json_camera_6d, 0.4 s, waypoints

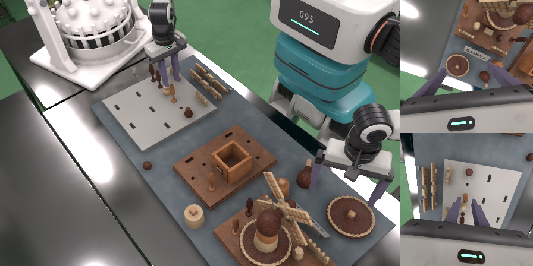R -99 -182 1289, 7 65 76, -81 48 -34, 33. L 348 147 916, 6 64 76, -93 -24 28, 128. Base. Camera 997, -6 -64 -77
{"right": {"position": [-0.099, -0.182, 1.289], "rotation": [0.587, 0.588, -0.557, -0.807, 0.482, -0.342], "gripper": 0.033}, "left": {"position": [0.348, 0.147, 0.916], "rotation": [-0.364, 0.728, -0.581, -0.929, -0.241, 0.280], "gripper": 0.128}, "base": [0.000, 0.000, 0.000]}

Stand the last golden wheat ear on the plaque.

{"right": {"position": [-0.101, -0.182, 1.301], "rotation": [0.588, 0.593, -0.551, -0.807, 0.484, -0.340], "gripper": 0.033}, "left": {"position": [0.348, 0.147, 0.916], "rotation": [-0.364, 0.728, -0.581, -0.929, -0.241, 0.281], "gripper": 0.128}, "base": [0.000, 0.000, 0.000]}
